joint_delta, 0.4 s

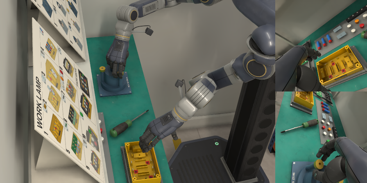R joints 67 57 -87 103 73 -65 -25, 454 -173 887, 0 0 -100, 56 83 0, 29, tips 16 24 124, 24 69 126, 6 68 125, -10 42 58, -22 41 53. L joints -49 39 76 125 -18 -100 -44, 426 247 939, 0 0 -100, -100 0 0, 96, tips 15 12 123, 21 -106 124, 4 -106 125, -13 -107 122, -28 -104 102. Torso joints 581. Base. Camera 794 1168 2146, -21 -68 -70, -96 27 3

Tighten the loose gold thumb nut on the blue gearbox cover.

R488502506485504501495501t500499500i500501500m501501501r500499505l501499505 B500500500
